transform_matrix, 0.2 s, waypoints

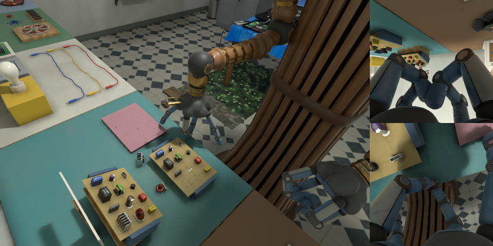R 399 -144 31, 10 7 -99, -83 -54 -12, 11, tips 0 -14 179, 120 0 175, 1 16 178, -127 0 172. L 397 274 138, 73 -26 -63, -18 82 -54, 0, tips 0 6 97, 5 -5 108, 0 -13 126, -9 4 120. Base. Camera 756 315 652, -42 -58 -70, -84 53 6
right matrix: 0.544 -0.833 0.102 0.399 -0.839 -0.540 0.068 -0.144 -0.002 -0.122 -0.992 0.031; gripper: 0.011; thumb: 0.000 -0.014 0.179; index: 0.120 0.000 0.175; middle: 0.001 0.016 0.178; ring: -0.127 0.000 0.172
left matrix: -0.658 -0.179 0.731 0.397 -0.510 0.821 -0.258 0.274 -0.554 -0.543 -0.632 0.138; gripper: 0.000; thumb: 0.000 0.006 0.097; index: 0.005 -0.005 0.108; middle: 0.000 -0.013 0.126; ring: -0.009 0.004 0.120
base: 0.000 0.000 0.000

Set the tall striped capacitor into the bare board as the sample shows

right matrix: 0.652 -0.753 0.086 0.406 -0.758 -0.648 0.073 -0.179 0.001 -0.113 -0.994 0.038; gripper: 0.000; thumb: 0.000 -0.007 0.174; index: 0.116 0.000 0.177; middle: 0.000 0.006 0.172; ring: -0.124 0.000 0.173
left matrix: -0.658 -0.179 0.731 0.397 -0.509 0.821 -0.257 0.274 -0.555 -0.542 -0.632 0.138; thumb: 0.000 0.009 0.161; index: 0.010 -0.001 0.028; middle: 0.000 -0.009 0.026; ring: -0.015 -0.002 0.024
